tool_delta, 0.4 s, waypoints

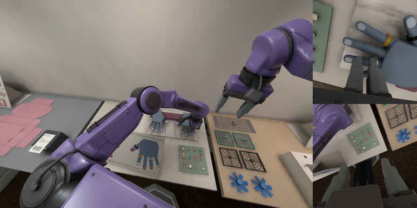R 258 286 240, 0 100 0, 92 0 -40, 60. L 232 634 363, 0 100 0, -1 0 100, 12. Base. Camera 706, 0 73 69, 100 0 0

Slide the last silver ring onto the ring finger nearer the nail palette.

R513497499500500520500 L501494483500500501500 B500500500
